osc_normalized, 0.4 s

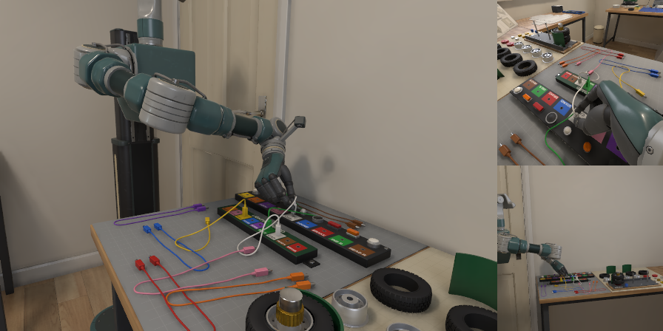R 534 107 47, 59 13 -80, 18 -98 -3, 0, tips 10 35 124, 17 53 125, 7 45 64, -10 43 57, -22 42 51. Base. Camera 980 -445 293, -72 66 -21, 67 74 3

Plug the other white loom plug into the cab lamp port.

[0.000, 0.001, -0.045, 0.000, 0.000, 0.000, 0.99, 0.006, 0.012, -0.008, 0.006, -0.019, -0.016, -0.003, 0.006, -0.007, 0.000, 0.000, 0.000, 0.000, 0.000, 0.000, 0.000, 0.000, 0.000]
